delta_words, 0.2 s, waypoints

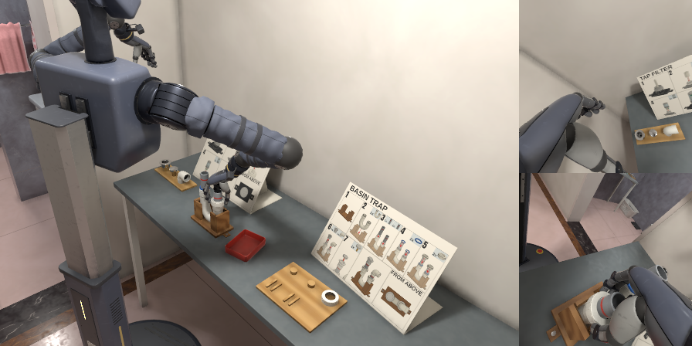R -132 866 1293, 1 100 -1, -95 1 30, 47, tips 14 14 124, 24 76 125, 6 77 126, -10 42 57, -22 42 52. L -440 456 1598, 0 100 0, -48 0 -88, 96, tips 15 12 123, 21 -106 124, 4 -106 125, -13 -107 122, -28 -104 102. Base. Camera 1001, 2 50 87, 100 -3 0

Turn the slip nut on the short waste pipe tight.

R right 1 cw 21 close 15t502515498i499491499m499490497r499501500l500500500 L right 1 B500500500
